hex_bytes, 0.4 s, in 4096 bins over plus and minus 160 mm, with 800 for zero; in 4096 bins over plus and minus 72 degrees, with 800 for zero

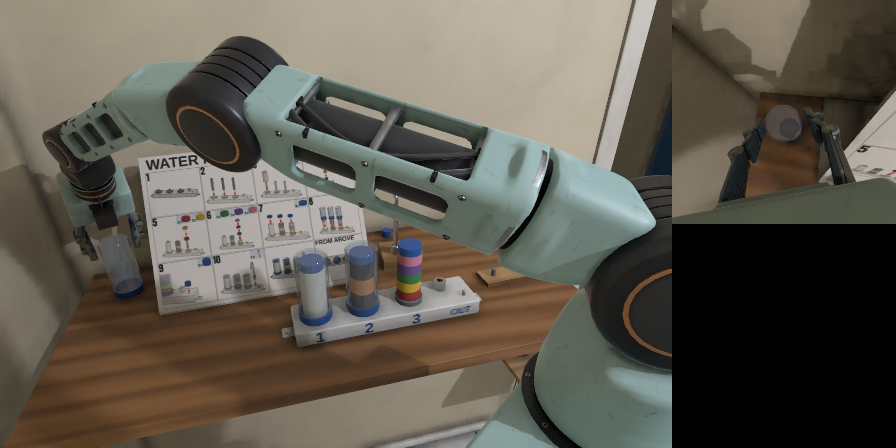R -455 393 703, -29 85 44, 83 0 55, 67. Base. Camera 1367, -2 47 88, 100 5 0

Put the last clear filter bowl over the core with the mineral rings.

800800800800800800A7B800800800
